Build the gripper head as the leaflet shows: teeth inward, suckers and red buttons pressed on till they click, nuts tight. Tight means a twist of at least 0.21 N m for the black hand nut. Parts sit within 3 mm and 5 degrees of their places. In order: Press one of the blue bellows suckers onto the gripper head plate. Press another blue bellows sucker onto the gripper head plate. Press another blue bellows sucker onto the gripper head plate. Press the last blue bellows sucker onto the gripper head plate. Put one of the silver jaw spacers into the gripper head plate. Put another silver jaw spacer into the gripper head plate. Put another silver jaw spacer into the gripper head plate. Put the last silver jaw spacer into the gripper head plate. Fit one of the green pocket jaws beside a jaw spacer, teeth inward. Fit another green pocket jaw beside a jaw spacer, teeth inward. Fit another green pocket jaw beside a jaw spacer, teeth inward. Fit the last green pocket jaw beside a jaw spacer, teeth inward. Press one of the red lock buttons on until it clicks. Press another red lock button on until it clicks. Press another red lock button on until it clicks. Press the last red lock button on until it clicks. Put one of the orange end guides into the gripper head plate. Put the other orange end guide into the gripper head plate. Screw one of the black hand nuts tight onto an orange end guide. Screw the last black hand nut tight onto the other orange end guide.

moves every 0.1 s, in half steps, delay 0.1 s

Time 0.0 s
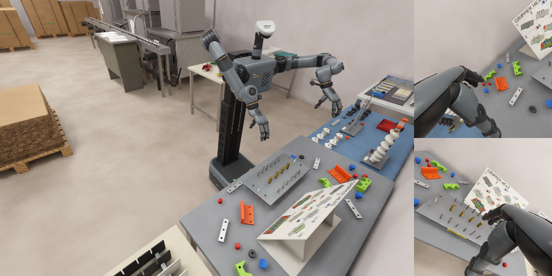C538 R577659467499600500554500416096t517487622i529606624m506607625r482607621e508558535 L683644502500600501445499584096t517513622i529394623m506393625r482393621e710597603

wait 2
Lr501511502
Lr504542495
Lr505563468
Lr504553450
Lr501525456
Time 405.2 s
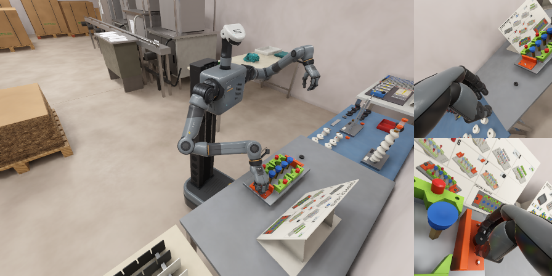C538 R575706408500600500510500400021t515525623i525564625m506560624r487540561e484673451 L668625547500600500456500590022t517473624i525434625m506434624r487460567e619633626

R500500502500516500500t507530489r500500497
hold
Rt507527491i499482494m500490495r500501498
R502502502t504518495i499488496m500494497 L500500502
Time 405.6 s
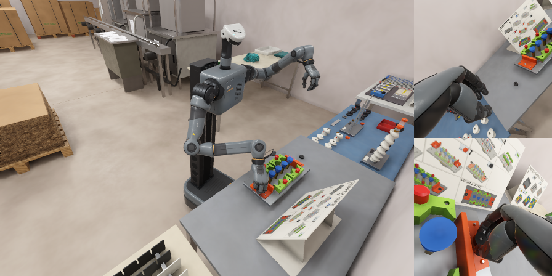C538 R575706408501600500503500400021t516525623i525564625m506560624r487540558e486674452 L668625547500600500456500590022t517473624i525434625m506434624r487460567e619633626

Rt500506499i500495499m500498499r500500501
Rt499500500i500500499m500501500
Rt499499500i500501500m500501500
Rt500498500i500501500m500501500
Rt500498500i500502500m500502500
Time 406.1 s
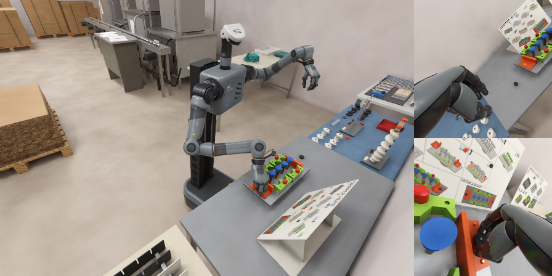C538 R575706408500600500503500400025t515523623i525567625m506563624r487540559e487675452 L668625547500600500456500590022t517473624i525434625m506434624r487460567e619633626

Rt500495500i501506500m500507500r500500501
Rt501491500i501512499m500515500r500500504
Rt501494500i501510499m500515500r500500506
Rt501497500i500505499m500508500r500500506
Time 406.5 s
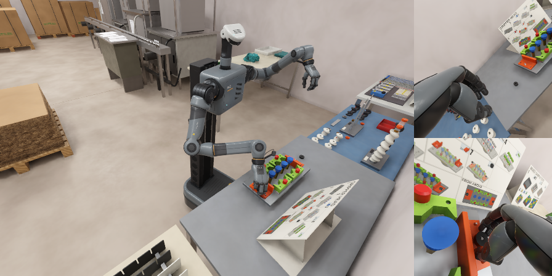C538 R575706408500600500503500400044t516516623i526577625m506576624r487540562e487675452 L668625547500600500456500590022t517473624i525434625m506434624r487460567e619633626

R498498498
Rt500501500m500499500r500500502 L500500498
hold
hold
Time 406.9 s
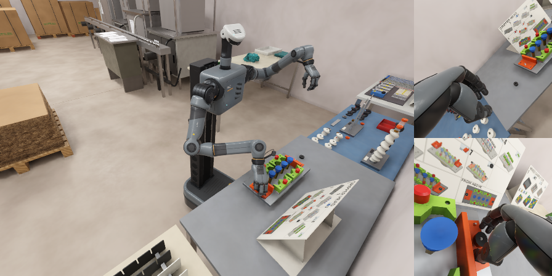C538 R575706408500600500503500400045t516516623i526577624m506578624r487540566e487674452 L668625547500600500456500590022t517473624i525434625m506434624r487460567e619633626

hold
R500500500500460500500e460478483
R502500500500418500500
R498500500500400500500
R502500502502398498500
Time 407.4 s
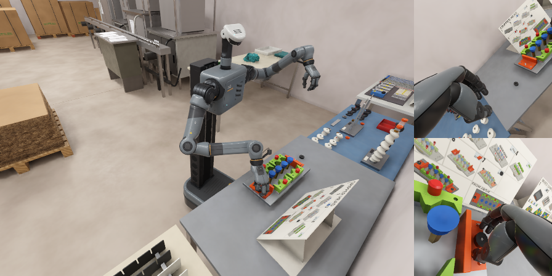C538 R575706408500600500540500408044t516517623i526576624m506578624r487540566e474667447 L668625547500600500456500590022t517473624i525434625m506434624r487460567e619633626

R504498500500400498500e441420451 L500500502
R504496500500408498500
R502496500500442498500
R500498498500478498500m500501501
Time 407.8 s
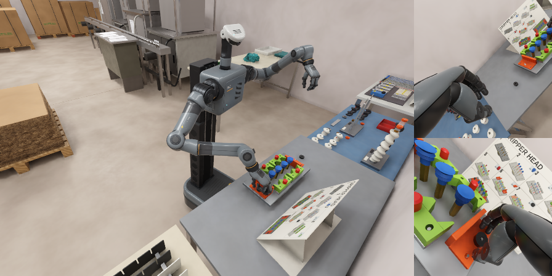C538 R576706408500600500590500457044t516517623i526577624m506577624r487540566e466652438 L668625547500600500456500590022t517473624i525434625m506434624r487460567e619633626

hold
Ri500500501
Rt500503500i500498500m500498500
Rt500505500i500496500m500495500
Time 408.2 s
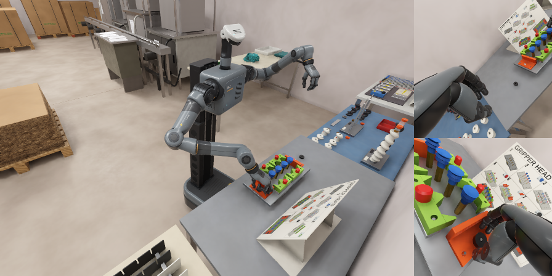C538 R575706408500600500591500459043t516517623i526577625m506576625r487540566e465652438 L668625548500600500456500590022t517473624i525434625m506434624r487460567e619633626

Ri500495500 L500500498
R498500500t500504500i500496500m500495500 L500500498
Rt500504500i500496500m500495500
Ri500495500m500495500
